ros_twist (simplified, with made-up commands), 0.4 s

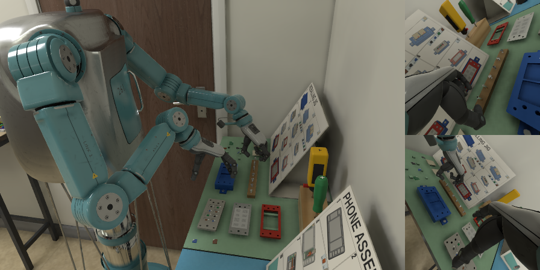R 357 -81 118, 0 0 -100, 100 8 0, 96, tips 15 -12 123, 21 106 124, 4 106 125. L 527 110 42, 0 0 -100, -72 70 0, 27, tips 16 -15 109, 17 -71 108, 6 -44 75. Base. Camera 328 -820 624, 1 89 -45, 100 -4 -6

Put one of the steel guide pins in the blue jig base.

right_twist: {linear: {x: 0.000, y: 0.000, z: 0.000}, angular: {x: 0.00, y: 0.00, z: 0.00}}
right_gripper: {position: 0.096}
right_thumb: {thumb_x: 0.000, thumb_y: 0.000, thumb_z: 0.000}
right_index: {index_x: 0.000, index_y: 0.000, index_z: 0.000}
right_middle: {middle_x: 0.000, middle_y: 0.000, middle_z: 0.000}
left_twist: {linear: {x: 0.000, y: 0.000, z: -0.003}, angular: {x: 0.01, y: 0.01, z: -0.01}}
left_gripper: {position: 0.008}
left_thumb: {thumb_x: 0.003, thumb_y: -0.028, thumb_z: -0.001}
left_index: {index_x: 0.000, index_y: 0.012, index_z: 0.000}
left_middle: {middle_x: 0.000, middle_y: 0.000, middle_z: 0.000}
cmd_vel: {linear: {x: 0.000, y: 0.000}, angular: {z: 0.000}}
